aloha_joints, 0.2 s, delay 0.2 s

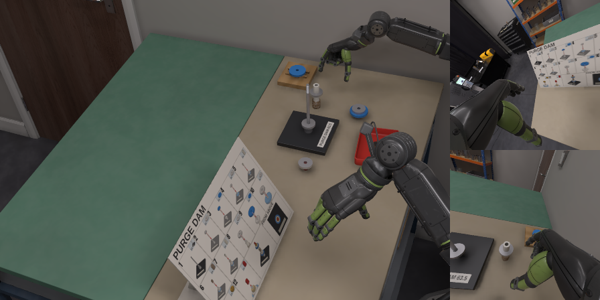R joints 109 122 -92 90 86 -62 25, 264 -698 118, 30 24 -92, 63 -78 0, 56, tips 14 -2 125, 15 95 125, 6 43 74, -10 40 66, -21 40 59. L joints 114 21 -70 81 -105 103 -124, 525 75 365, 0 0 -100, -100 0 0, 96, tips 15 12 123, 21 -106 124, 4 -106 125, -13 -107 122, -28 -104 102. Torso joints 397. Base. Camera 838 887 1459, -8 -71 -70, -97 21 -10
[1.991, 0.375, -1.221, 1.410, -1.826, 1.793, -2.173, 1.00, 0.015, 0.012, 0.123, 0.021, -0.106, 0.124, 0.004, -0.106, 0.125, -0.013, -0.107, 0.122, -0.028, -0.104, 0.102, 1.907, 2.124, -1.610, 1.572, 1.505, -1.081, 0.442, 0.59, 0.014, -0.002, 0.125, 0.015, 0.095, 0.125, 0.006, 0.043, 0.074, -0.010, 0.040, 0.066, -0.021, 0.040, 0.059, 0.397, 0.000, 0.000, 0.000]

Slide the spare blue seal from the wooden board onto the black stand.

[1.991, 0.376, -1.221, 1.409, -1.826, 1.793, -2.173, 1.00, 0.015, 0.012, 0.123, 0.021, -0.106, 0.124, 0.004, -0.106, 0.125, -0.013, -0.107, 0.122, -0.028, -0.104, 0.102, 1.879, 1.970, -1.701, 1.359, 1.359, -0.924, 0.755, 0.59, 0.014, -0.002, 0.125, 0.015, 0.095, 0.125, 0.006, 0.043, 0.074, -0.010, 0.040, 0.065, -0.021, 0.039, 0.059, 0.397, 0.000, 0.000, 0.000]
